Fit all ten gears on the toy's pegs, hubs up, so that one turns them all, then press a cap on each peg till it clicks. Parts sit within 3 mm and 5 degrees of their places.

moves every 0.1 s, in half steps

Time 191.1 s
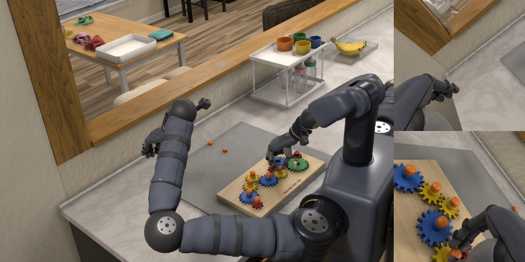C531 R543760605500600500403500524011t514534624i524558625m506562625r490543556l478542551e644704621 L453698541500600500572500430096t515512623i521394624m504394625r487393622l472396602e457687453

Rt500496500i500505500m500505500
Rt500489500i500513500m500512500r500500503l501498502
R500498500m500509500r500499504l500499503
R500488500m500503500r500498507l501498506
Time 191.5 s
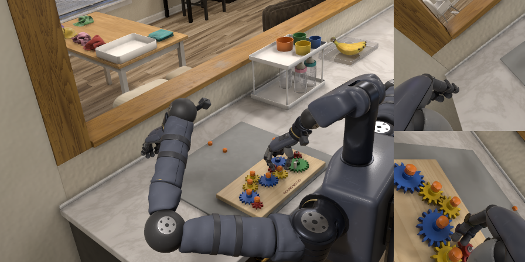C531 R543760605500600500403500524033t514524624i524570625m506573625r490542559l478540554e644704621 L453698541500600500572500430096t515512623i521394624m504394625r487393622l472396602e457687453

R498476502t501498500r500499504
R486468516r500500503l500500503
R472470532500504500500r500500502l500500502
R451484553500512500500r500500502
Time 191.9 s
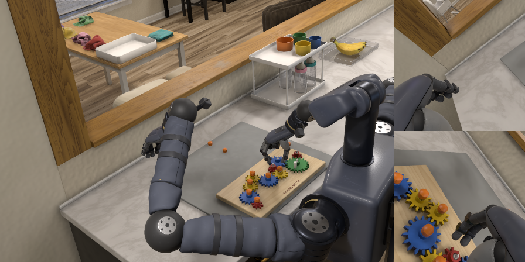C531 R539754609500600500403500526034t515523624i524571625m506571625r490541564l478539558e642703622 L453698541500600500572500430096t515512623i521394624m504394625r487393622l472396602e457687453

R437504571500522500500r500500502e437490525
R428516582500528500500l501500501e425490526
R427520585502530500500r500499501e421494525
R427522585502532500500e418498521
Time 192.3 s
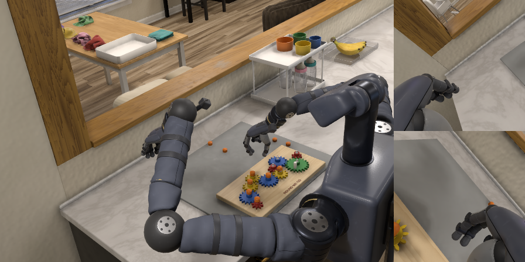C531 R523757627500600500411501545034t515523624i524572625m506571625r490540566l479539559e627702628 L453698541500600500572500430096t515512623i521394624m504394625r487393622l472396602e457687453

R426524583500532502500
R425522585500532502500
R427522585502532500500
R430522580502530500500
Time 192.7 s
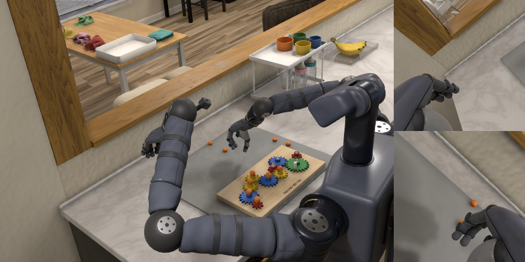C531 R508762645501600499424501564034t515523624i524572625m506571625r490540566l479539559e609703631 L453698541500600500572500430096t515512623i521394624m504394625r487393622l472396602e457687453

R435520573502526502500
R445516560502518502500
R458512548502510502500
R472510532
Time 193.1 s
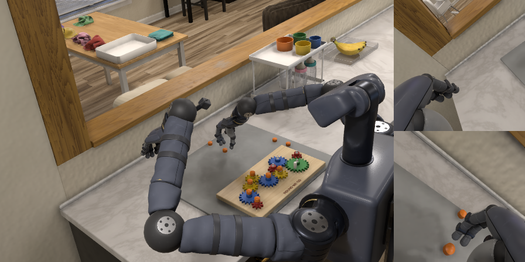C531 R497765657500600500431500573034t515523624i524572625m506571625r490540566l479539559e595705630 L453698541500600500572500430096t515512623i521394624m504394625r487393622l472396602e457687453

R483506521
hold
hold
R502500500500500500500
hold
